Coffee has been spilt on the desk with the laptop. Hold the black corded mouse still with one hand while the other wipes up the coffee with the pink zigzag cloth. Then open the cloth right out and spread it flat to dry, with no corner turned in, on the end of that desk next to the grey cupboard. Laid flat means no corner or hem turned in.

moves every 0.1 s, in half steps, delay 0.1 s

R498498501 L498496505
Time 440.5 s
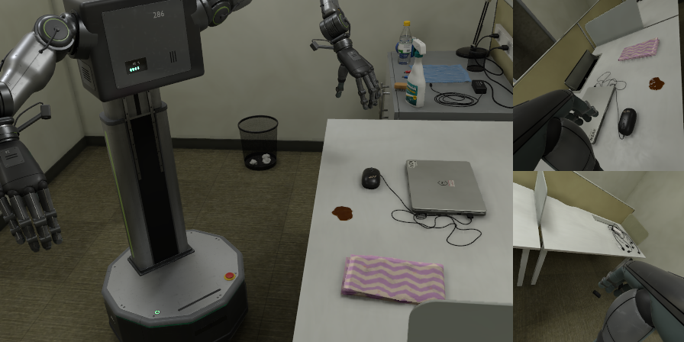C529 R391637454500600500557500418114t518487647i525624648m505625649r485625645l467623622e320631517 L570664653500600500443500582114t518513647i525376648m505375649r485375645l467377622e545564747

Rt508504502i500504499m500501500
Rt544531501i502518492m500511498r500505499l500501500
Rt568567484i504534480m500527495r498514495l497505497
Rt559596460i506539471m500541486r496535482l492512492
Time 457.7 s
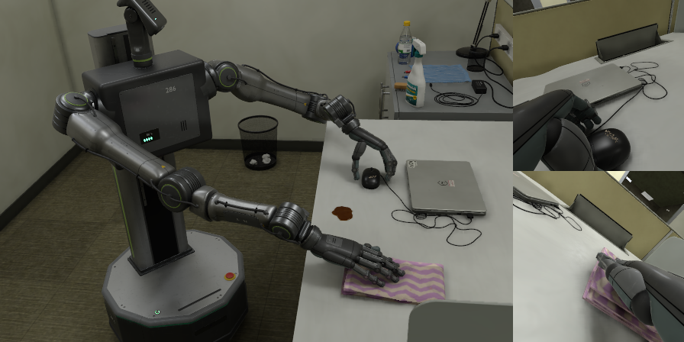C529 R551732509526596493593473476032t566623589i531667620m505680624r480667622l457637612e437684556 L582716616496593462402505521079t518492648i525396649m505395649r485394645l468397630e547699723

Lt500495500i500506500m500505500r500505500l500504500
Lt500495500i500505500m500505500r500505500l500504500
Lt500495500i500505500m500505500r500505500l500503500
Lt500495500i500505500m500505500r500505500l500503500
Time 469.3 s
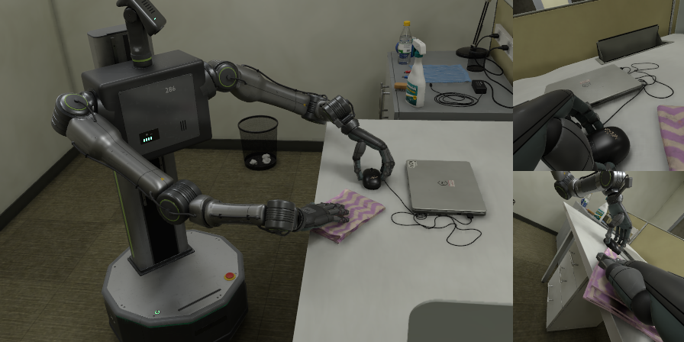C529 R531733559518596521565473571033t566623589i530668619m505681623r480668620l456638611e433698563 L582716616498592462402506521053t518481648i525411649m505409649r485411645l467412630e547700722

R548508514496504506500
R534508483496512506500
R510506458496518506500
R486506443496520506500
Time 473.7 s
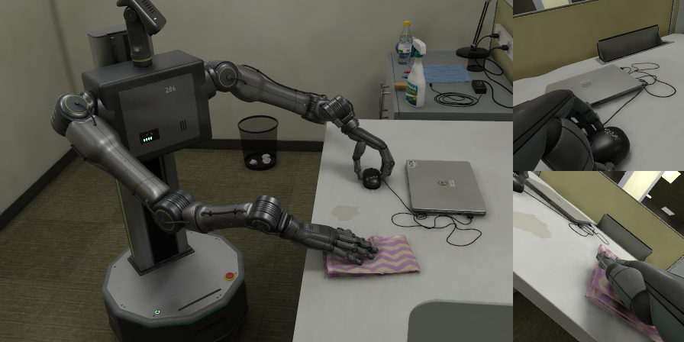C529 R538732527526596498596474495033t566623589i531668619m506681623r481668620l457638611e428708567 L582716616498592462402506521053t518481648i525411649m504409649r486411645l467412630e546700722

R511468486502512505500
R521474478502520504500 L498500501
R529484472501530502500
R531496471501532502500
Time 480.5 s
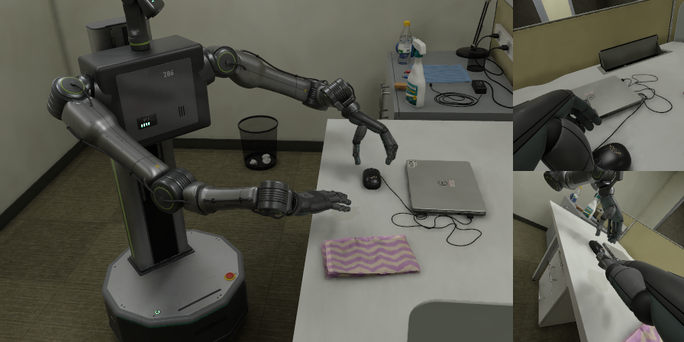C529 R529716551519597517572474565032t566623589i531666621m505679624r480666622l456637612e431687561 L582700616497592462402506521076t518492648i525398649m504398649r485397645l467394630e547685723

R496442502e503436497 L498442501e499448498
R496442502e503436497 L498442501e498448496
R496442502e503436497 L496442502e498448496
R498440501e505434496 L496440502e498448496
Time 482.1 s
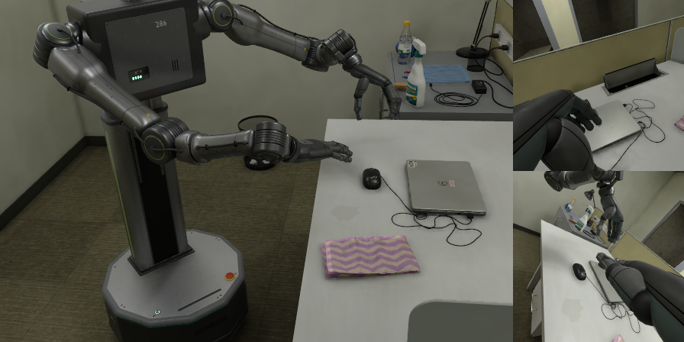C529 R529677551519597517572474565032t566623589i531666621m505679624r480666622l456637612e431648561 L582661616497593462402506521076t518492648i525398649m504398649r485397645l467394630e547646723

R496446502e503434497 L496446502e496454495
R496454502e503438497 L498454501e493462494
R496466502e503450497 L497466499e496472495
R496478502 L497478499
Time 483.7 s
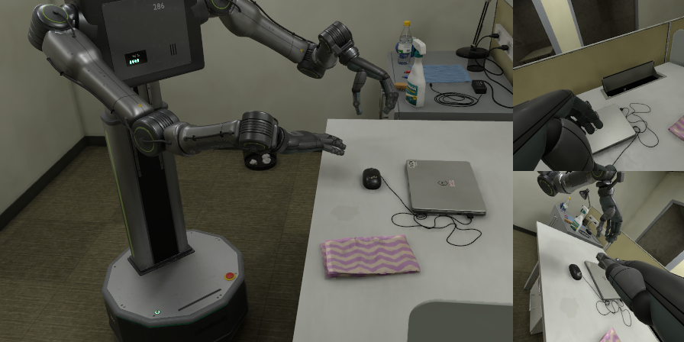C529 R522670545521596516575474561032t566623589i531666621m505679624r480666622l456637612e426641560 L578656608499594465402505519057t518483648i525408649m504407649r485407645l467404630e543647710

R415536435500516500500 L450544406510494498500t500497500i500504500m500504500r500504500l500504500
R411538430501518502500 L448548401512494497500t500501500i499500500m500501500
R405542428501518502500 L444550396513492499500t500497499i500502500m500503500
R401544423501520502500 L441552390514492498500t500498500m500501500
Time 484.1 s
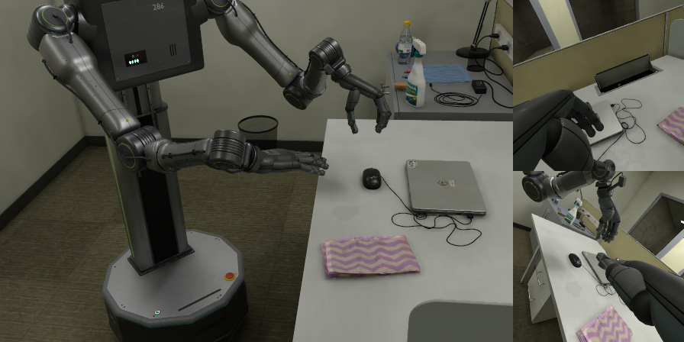C529 R508677533522596515581473553032t566623589i531666621m505679624r480666622l456637612e414651557 L571664592501596471401505515048t518478648i525411649m504412649r485412645l467409630e530664683

R400544421500520500500 L440554389514492496500t500497500
R399544420500520500500 L441554386514492496500t500501500
R400544421498520501500 L442554388512492497500t500501500
R400544421498520501500 L444554387512492497500t500501500
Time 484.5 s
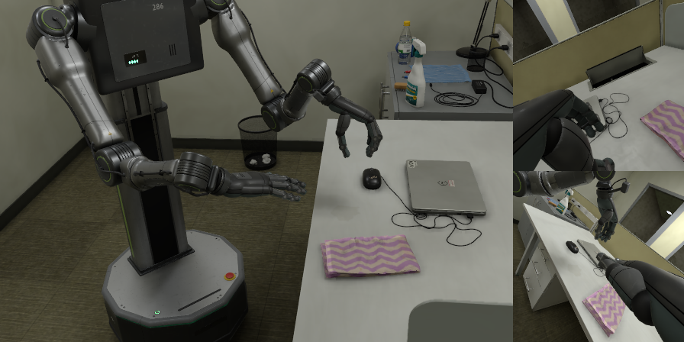C529 R492684519524596512586473543032t566623589i531666621m505679624r480666623l456637612e400659553 L561673573502598478401505511044t518476648i525413649m504413649r485412645l467409630e510672656

R400544421498522501500 L444556387512492497500
R400544421501520502500 L444556387512492497500
R399542420500520500500 L444556387512492497500
R400544421500520500500 L445554389511492495500
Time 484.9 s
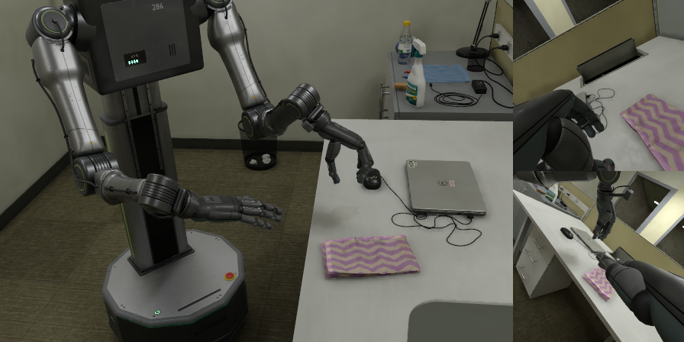C529 R475692506525597509591474532032t566623589i531666621m505679624r480666623l456637612e385663549 L552683555504599486400505507045t518476648i525413649m504413649r485412645l467409630e493671637

R403542422500520500500 L445554389511492495500
R411538430500520500500 L447554392512492497500
R423534440498516501500 L450552395510492498500
R441526456498512501500 L456548404510492498500
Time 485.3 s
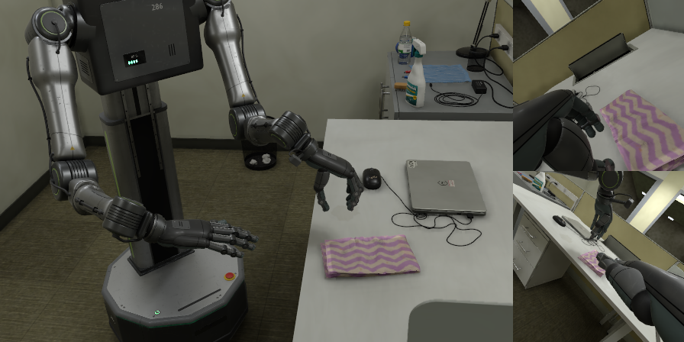C529 R459700492526596507594473521032t566623589i531666621m505679624r480666623l456637612e371664544 L543693536506600494400506503045t518476648i525413649m504413649r485412645l467409630e484664621

R460516469498508501500 L461544416507494497500
R478508484 L470534437505494498500
L478524455504496498500
L490512476
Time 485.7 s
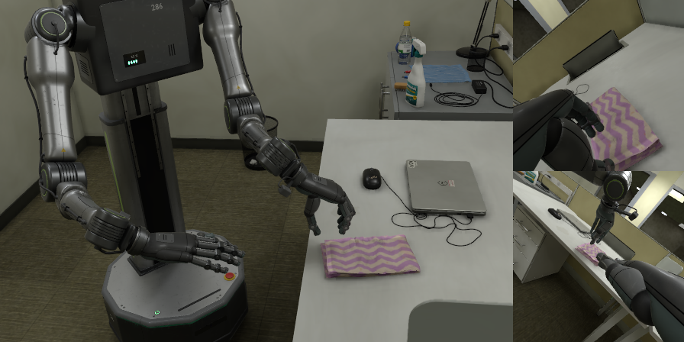C529 R452703487526596505595474517032t566623589i531666621m505679624r480666623l456637612e364664542 L536700522507600500400507499045t518476648i525413649m504413649r485412645l467409630e481652608

hold
hold
R500496504
hold
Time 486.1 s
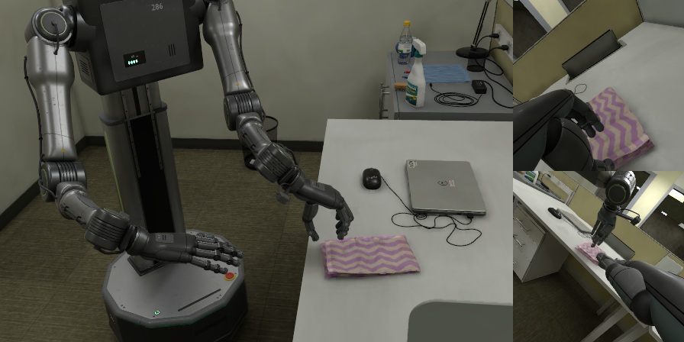C529 R452703487526596505595474517032t566623589i531666621m505679624r480666623l456637612e364664542 L535701519507600500400507499045t518476648i525413649m504413649r485412645l467409630e481648604

hold
hold
hold
R503498503 L502498505
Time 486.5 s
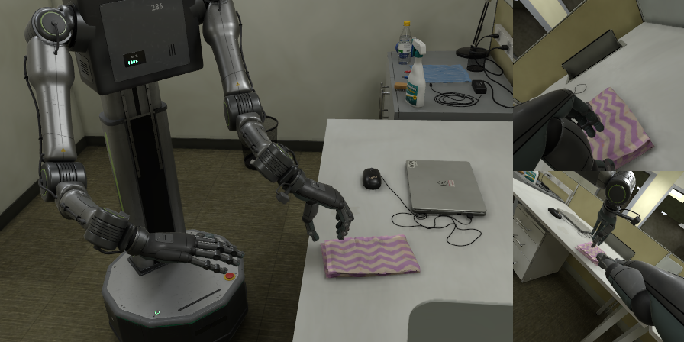C529 R452703487526597505595474517032t566623589i531666621m505679624r480666623l456637612e364664542 L535701519507600500400507499045t518476648i525413649m504413649r485412645l467409630e481648604

L504498505
hold
R503496503
hold
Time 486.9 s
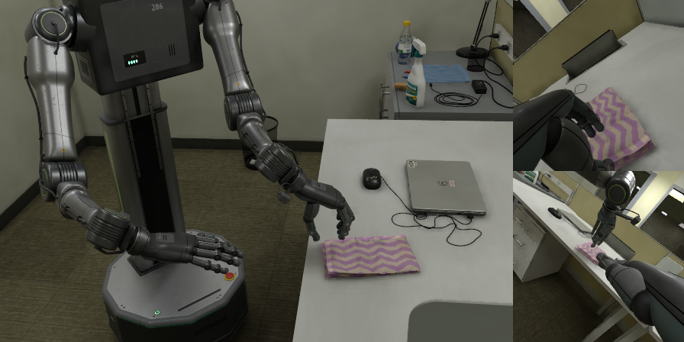C529 R453703487526597505595474517032t566623589i531666621m505679624r480666623l456637612e364664542 L536701520507600500400507499045t518476648i525413649m504413649r485412645l467409630e482648604

hold
hold
L499508503
L498522501
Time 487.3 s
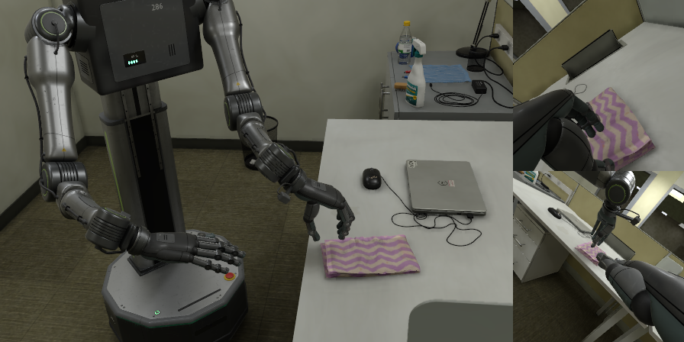C529 R453703487526597505595474517032t566623589i531666621m505679624r480666623l456637612e364664542 L536701520507600500400507499045t518476648i525413649m504413649r485412645l467409630e482648604

L498538501498502501500
R499498503 L499548498
L500550500
L500544500500502500500
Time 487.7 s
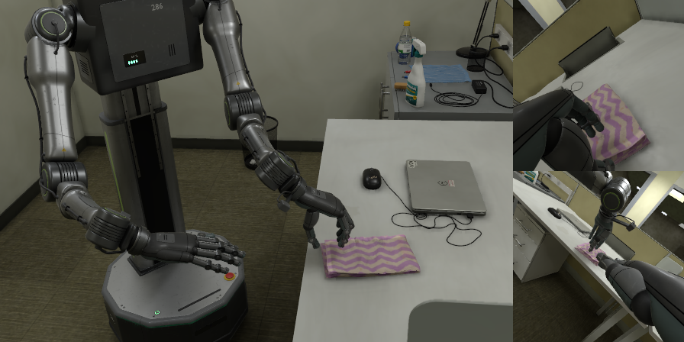C529 R453703487526597505595474517032t566623589i531666621m505679624r480666623l456637612e364664542 L535708519507600500400507500045t518476648i525413649m504413649r485412645l467409630e482647604

L499536503
L499526503
L500516504
hold
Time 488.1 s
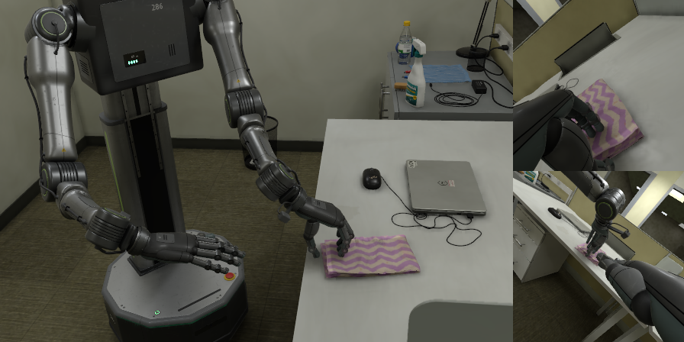C529 R453703487526596505595474517032t566623589i531666621m505679624r480666623l456637612e364664542 L535715518507600500400507500045t518476648i525413649m504413649r485412645l467409630e483644602

hold
hold
hold
hold
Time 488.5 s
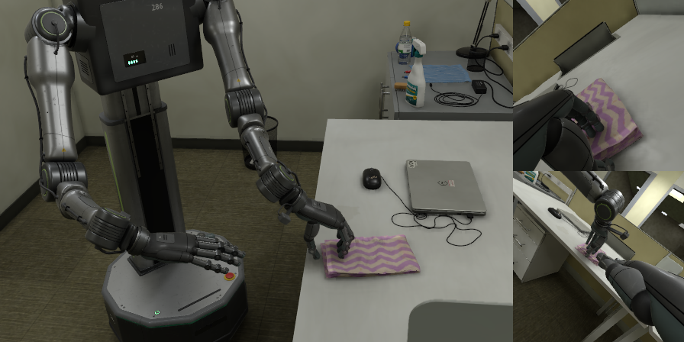C529 R453703487526597505595474517032t566623589i531666621m505679624r480666623l456637612e364664542 L536715518507600500400507500045t518476648i525413649m504413649r485412645l467409630e483644601

L498496505
hold
hold
hold
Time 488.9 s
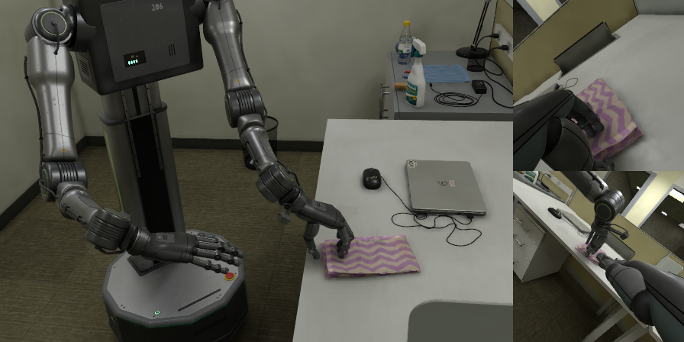C529 R453703487526597505595474517032t566623589i531666621m505679624r480666623l456637612e364664542 L535715518507600500400507500045t518476648i525413649m504413649r485412645l467409630e483644601

hold
L499500507
L499504507
L501506506
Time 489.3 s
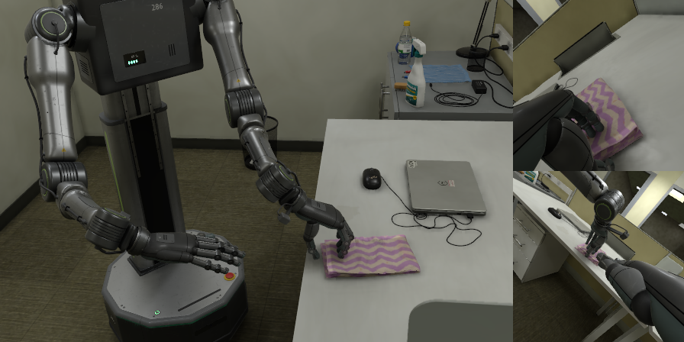C529 R453703487526597505595474517032t566623589i531666621m505679624r480666623l456637612e364664542 L535716518507600500400507500045t518476648i525413649m504413649r485412645l467409630e483644602

L501508506
L500508504
L500508504
L501506506
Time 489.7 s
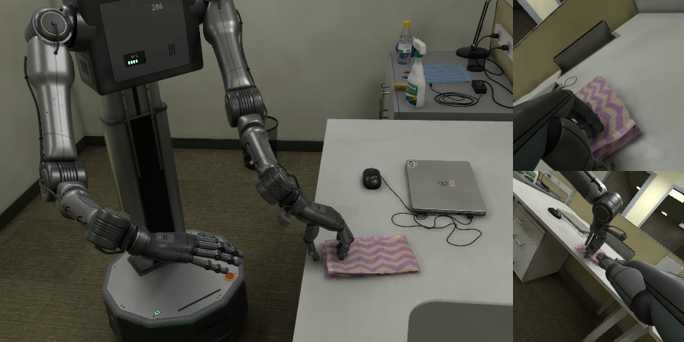C529 R453703487526597505595474517032t566623589i531666621m505679624r480666623l456637612e364664542 L535717519507600500400507500045t518476648i525413649m504413649r485412645l467409630e483644601

L501508506
L498496505m501499500
L498494505
Li500499501m501498501
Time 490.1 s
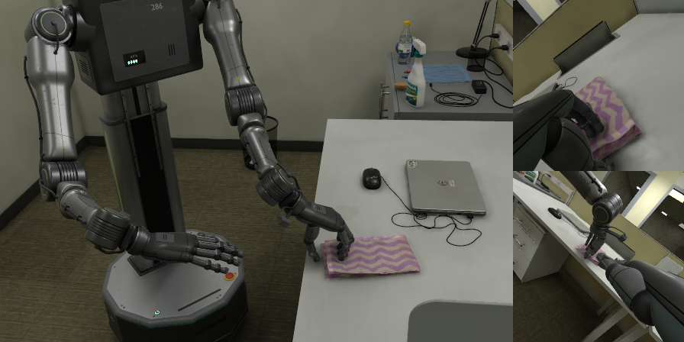C529 R453703487526596505595474517032t566623589i531666621m505679624r480666623l456637612e364664542 L536717518508600500400508500045t518476648i525414649m505414649r485412645l467409630e483642600

Li500499501
Lm500499501
Li500499500
L501498506t500497500i500505500m499503500r500504500l500502500
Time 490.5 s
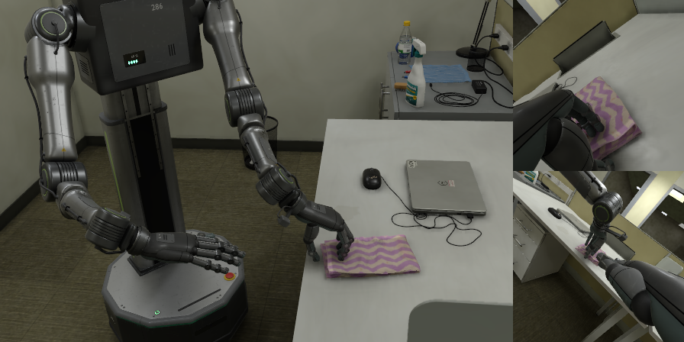C529 R453703487526596505595474517032t566623589i531666621m505679624r480666623l456637612e364664542 L535717518507600500400507500045t518476648i525413650m505412649r485412645l467409630e483643601

L505496507t500495500i500507500m499505500r500506500l500504500
L507494506m500506500r500506500
L507494506t500496500i500508499m500505500r500506500l500504500
L507494506t500496500i500508499m500505500r500506500l500504500
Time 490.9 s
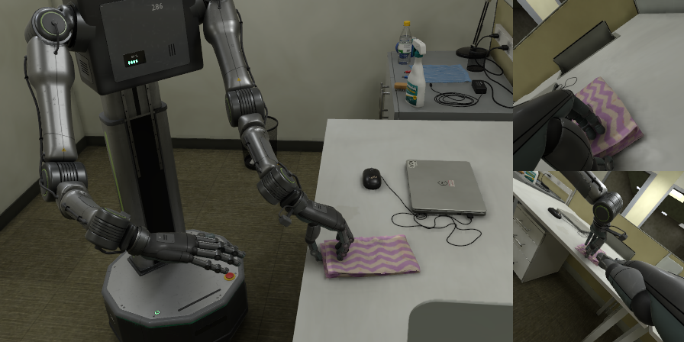C529 R453703487526597505595474517032t566623589i531666621m505679624r480666623l456637612e364664542 L536717518507600500400507500035t518472648i525419650m505418649r486418645l467413630e483643601

L507496506t500496500i500507500m500505500r500506500l500505500
L507496506t500496500i500505500m500505500r500506500l500505500
L507496506t500496500i500506500m500505500r500506500l500505500
L509496505t500496500i500507500m500506500r500506500l500506500
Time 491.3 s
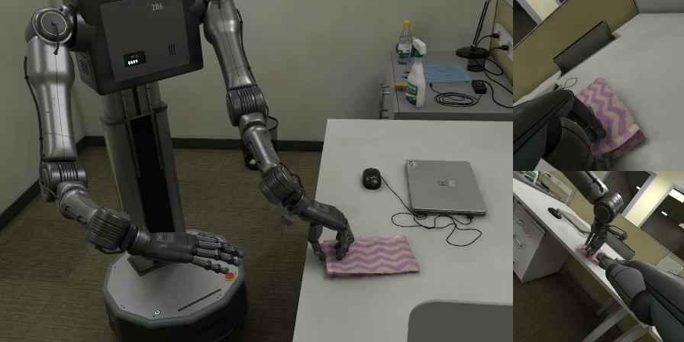C529 R453703487526597505595474517032t566623589i531666621m505679624r480666623l456637612e364664542 L537717518507600500400507500024t518467648i525426650m505424649r485426645l467419630e484642601

L509496505t499495500i500506500m500506500r500506500l500506500
L509496505t499495500i500507500m500506500r500506500l500506500
L507496506t500495500i500507500m500506500r500506500l501506500
L507496506t500495500i500508500m500506500r500506499l501506500
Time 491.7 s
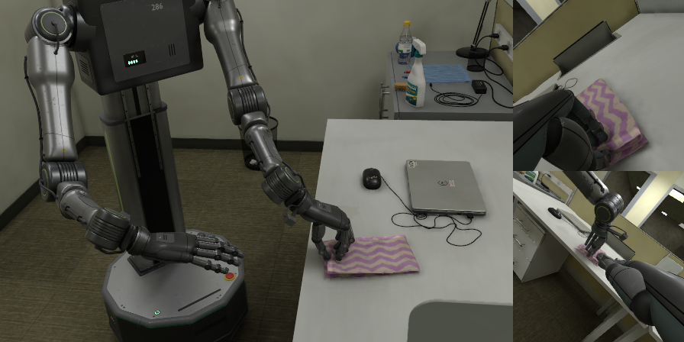C529 R453703487526597505595474517032t566623589i531666621m505679624r480666623l456637612e364664542 L539717518507600500400507500011t518462648i525434650m505431650r485434645l467427630e485641600

L507496506t500495500i500508499m500506500r500506499l500506500
L507496506t500494500i500506498m500506499r500505500l500506500
L507496506t500493499m500506499r500504500l500506500
L505496507t500492499m500506499l500506500
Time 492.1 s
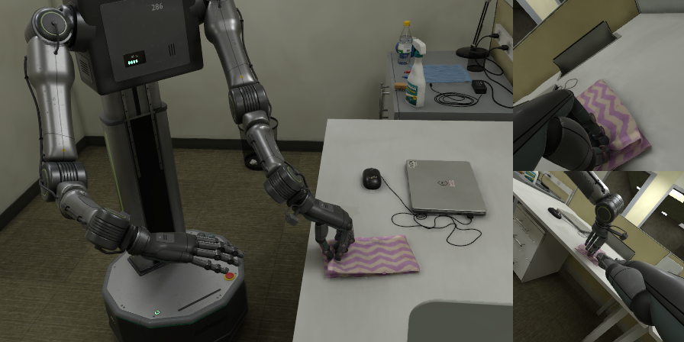C529 R453703487526597505595474517032t566623589i531666621m505679624r480666623l456637612e364664542 L540717518507600500400507500002t518459649i525440649m505438649r485441645l467434630e486640600

Lt501493498m500501499l500505499
L501498508t501486496i499507498m500503498
Lt502480493i499511496m501504497
Lt502480493m501505498
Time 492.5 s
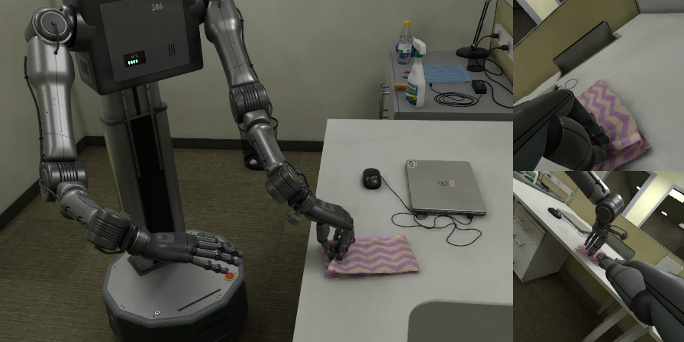C529 R453703487526597505595474517032t566623589i531666621m505679624r480666623l456637612e364664542 L541716518507600500400507500000t518457649i526439650m504439649r485442645l467440630e487640600

Li498511496
hold
hold
hold
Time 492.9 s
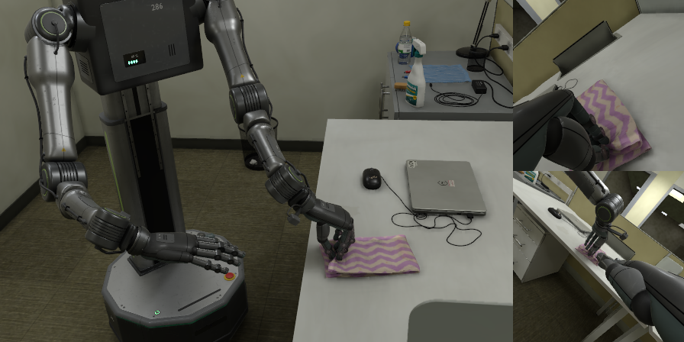C529 R453703487526597505595474517032t566623589i531666621m505679624r480666623l456637612e364664542 L541717518507600500400507500000t517456649i525440650m505440649r485442645l467440629e487640600

L501482506
L502468505
L505450507
L504440505
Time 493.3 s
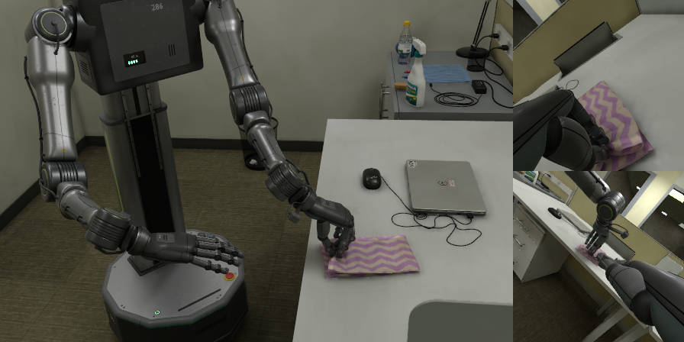C529 R453703487526597505595474517032t566623589i531666621m505679624r480666623l456637612e364664542 L541714519507600500400507500000t517456649i525440650m505440649r485442645l467440629e487641601

L505436507
L506436504
L506442504
L503452503
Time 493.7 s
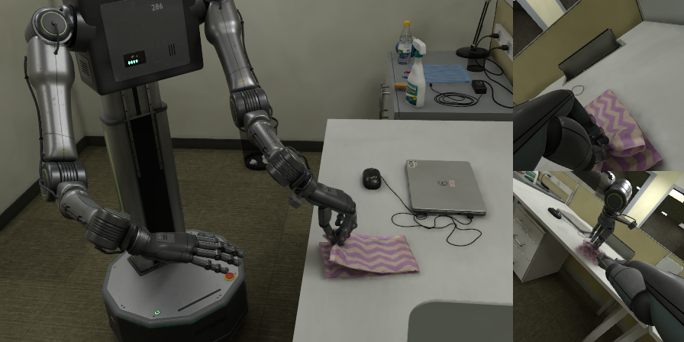C529 R453703487526596505595474517032t566623589i531666621m505679624r480666623l456637612e364664542 L542704519507600500400507500000t517456649i525440650m505440649r485442645l467440629e487645603

L502468504
hold
hold
hold
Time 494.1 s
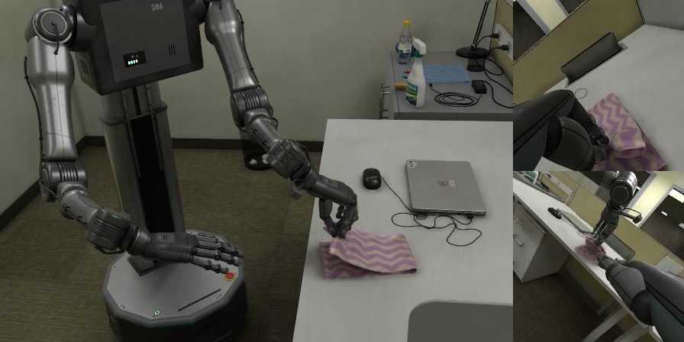C529 R453703487526597505595474517032t566623589i531666621m505679624r480666623l456637612e364664542 L543699519507600500400507500000t517456649i525440650m505440649r485442645l467440629e487645603

L502498504
hold
hold
hold
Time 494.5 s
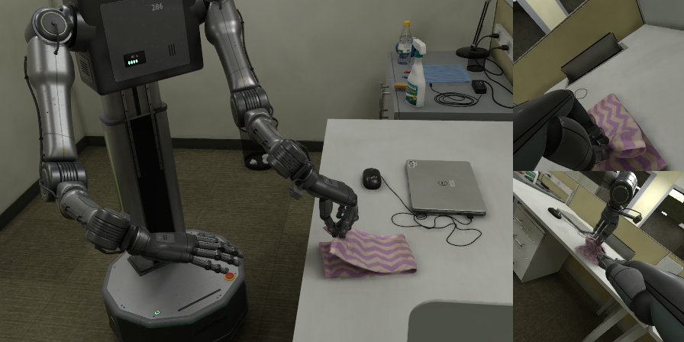C529 R453703487526597505595474517032t566623589i531666621m505679624r480666623l456637612e364664542 L543699519507600500400507500000t517456649i525440650m505440649r485442645l467440629e487645603

R502496505500494500500 L500480504
R503496507500488500500 L501460506500502500500
R505496511499478498500 L499430507
R506498515501470497500 L500408509
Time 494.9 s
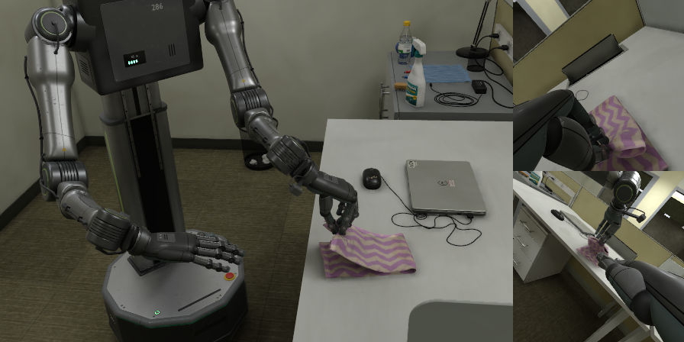C529 R453703487526596506594474521032t566623589i531666621m505679624r480666623l456637612e365663542 L543695519507600500400507501000t517456649i525440650m505440649r485442645l467440629e487645603

R508498518501464497500 L500388509500504500500
R511496519502458499500 L500378511
R511496519502456499500 L500374511501504502500
R511496519502456499500 L498372512501504502500
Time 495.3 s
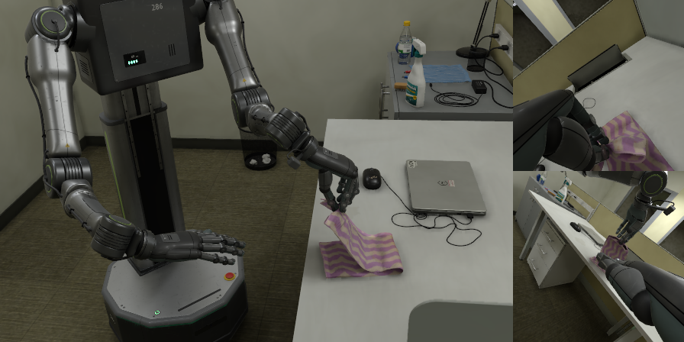C529 R454703490525596512587472540032t566623589i531666621m505679624r480666623l456637612e370659538 L543677520507600499400507503000t517456649i525440650m505440649r485442645l467440629e488645603

R511496519501458497500 L495372513501506502500
R509496520501462497500 L489370514500510500500
R507494516499470498500 L484372518500514500500
R506494513500480500500 L477374521500518500500
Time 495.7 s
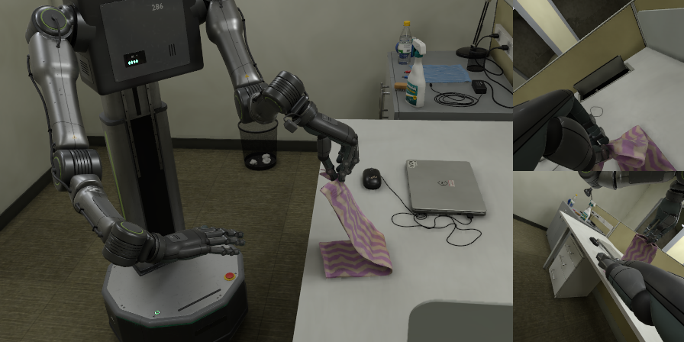C529 R456703493523596518575471560032t566623589i531666621m505679624r480666623l456637612e379651533 L542656522507600499400507507000t517456649i525440650m505440649r485442645l467440629e490640601

R501496508500488500500 L471380528501522502500
L463390536501526502500
L462420543500532500500
L463456549502540499500
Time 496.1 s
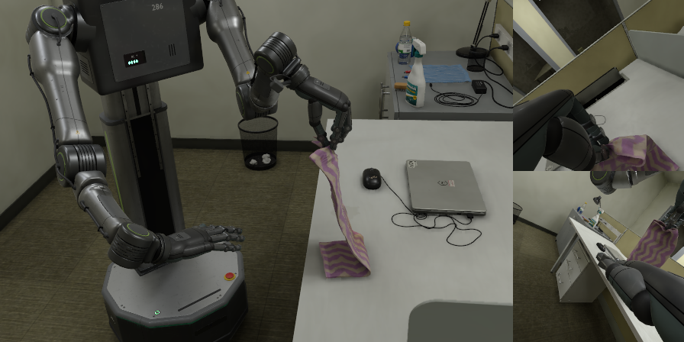C529 R456703494522595520570470565032t566623589i531666621m505679624r480666623l456637612e383647531 L537637526506600498402507520000t517456649i525440650m505440649r485442645l467440629e492637599

L460494554502544499500
L461516561501546502500
L461530565501546502500
R500496504 L463538571501548502500
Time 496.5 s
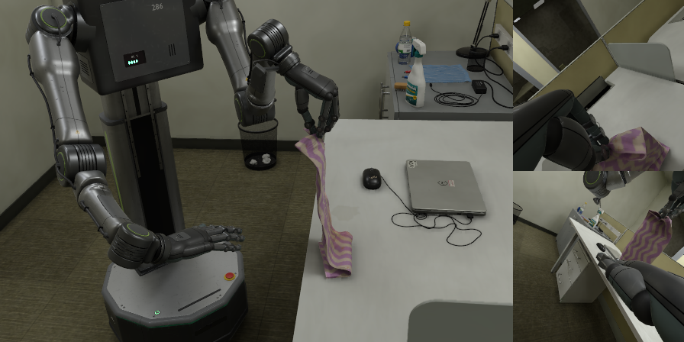C529 R456703494522595520570470565032t566623589i531666621m505679624r480666623l456637612e383647531 L530635535506600497410507543000t518456649i525440650m505441649r485442645l467440629e490644604

L463552580500546500500
L464564588500546500500
L465574596501544502500
L469576599501544502500
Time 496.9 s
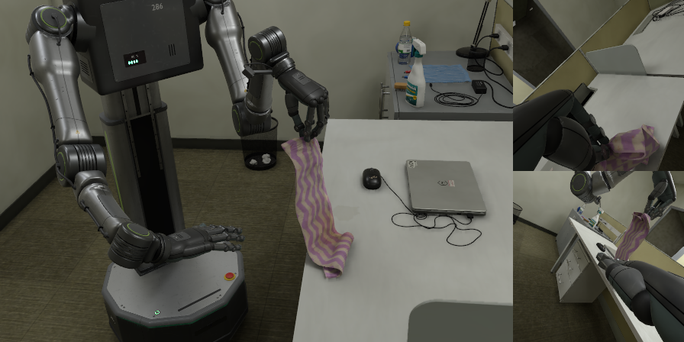C529 R456703494522595520570470565032t566623589i531666621m505679624r480666623l456637612e383647531 L524644548506600495425508566000t518456649i525440650m505441649r485442645l467440629e487658615

L474574601502536504500
L479572603503530503500
L484570608503522503500
L489568610504516505500
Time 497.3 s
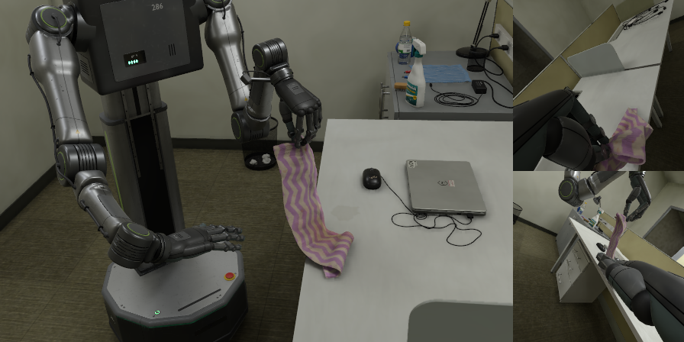C529 R457703494522596520570470565032t566623589i531666621m505679624r480666623l456637612e383647531 L520656564504600494441507580000t518456649i525440650m505441649r485442645l467440629e485671632

L494566612504512505500
L500564609504506505500
L509566610506498504500
L514566607506488504500
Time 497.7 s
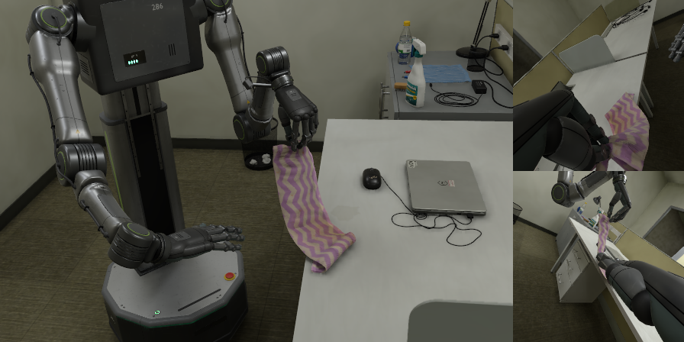C529 R457703494522596520570470565032t566623589i531666621m505679624r480666623l456637612e384646531 L519668582502600496446504584000t518456649i525440650m505441649r485442645l467440629e485681651

L519564608504482505500
L523562608503478503500
L527560608503476503500
L530558609503474503500
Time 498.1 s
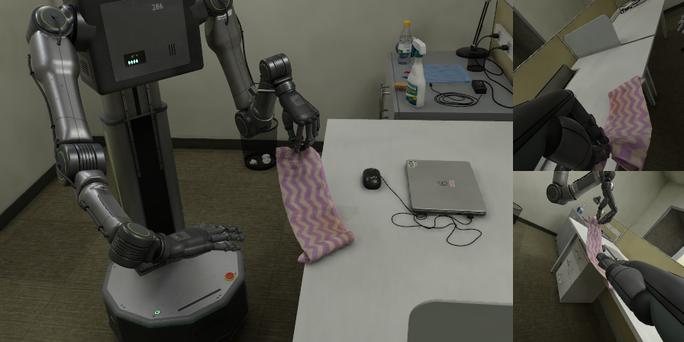C529 R457703494522596520570470565032t566623589i531666621m505679624r480666623l456637612e384646531 L522679600500600499437501578000t518456649i525440650m505441649r485442645l467440629e486686673

L535556609503470501500
L536554608502468499500
L537550610502468499500
L535546611500468500500
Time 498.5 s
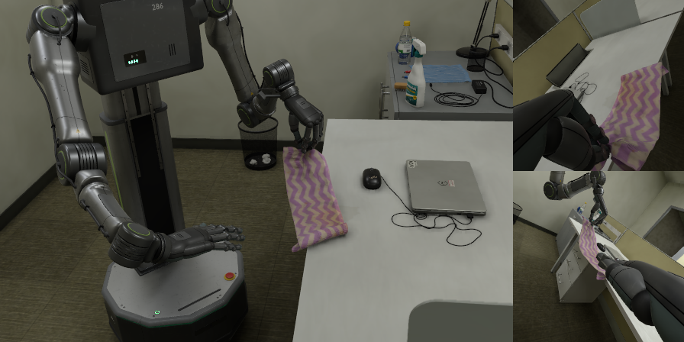C529 R457703494522596520570470565032t566623589i531666621m505679624r480666623l456637612e384646531 L528688618499600500425500566000t518456649i525440650m505441649r485442645l467440629e487687697

L533542615500468500500
L531538617500470500500
L529532621502470499500
L525526622501472497500
